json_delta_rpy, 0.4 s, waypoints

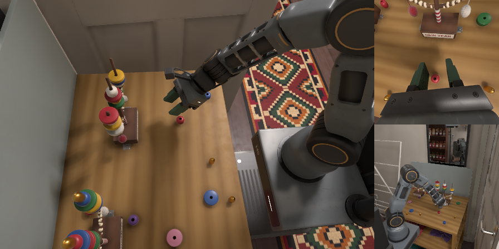R 452 -183 93, 68 20 -70, 27 -96 0, 39. Base. Camera 478 187 716, -9 -43 -90, -99 9 6

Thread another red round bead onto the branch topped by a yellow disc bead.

{"arm": {"position": {"x": -20.8, "y": 12.6, "z": -54.3}, "rotation": {"roll": -0.1, "pitch": 0.1, "yaw": 4.0}}}
